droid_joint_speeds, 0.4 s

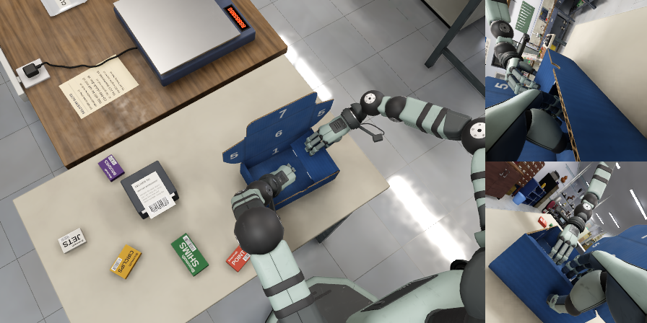R joints 95 34 47 69 -9 -54 -102, 547 -113 59, 0 39 -92, -3 92 39, 40, tips 13 17 104, 17 69 105, 3 70 105, -11 65 102. L joints 115 1 9 94 -32 1 -79, 518 22 18, 25 -8 -97, -14 98 -11, 29, tips 13 -19 104, 18 -61 106, 4 -60 105, -10 -61 102. Torso joints 744. Base. Camera 211 340 1210, 32 -19 -93, -45 -89 3

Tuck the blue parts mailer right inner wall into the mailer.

[0.36, -0.31, -0.41, 0.20, 0.34, 0.39, -0.03, 0.55, 0.000, 0.006, 0.000, 0.000, 0.000, 0.000, 0.000, 0.000, 0.000, 0.000, 0.000, 0.000, 0.00, 0.00, 0.00, 0.00, 0.00, 0.00, 0.00, 0.61, -0.003, 0.001, 0.002, 0.000, 0.000, 0.000, 0.000, 0.000, 0.000, 0.000, 0.000, 0.000, 0.000, 0.000, 0.000, 0.000]
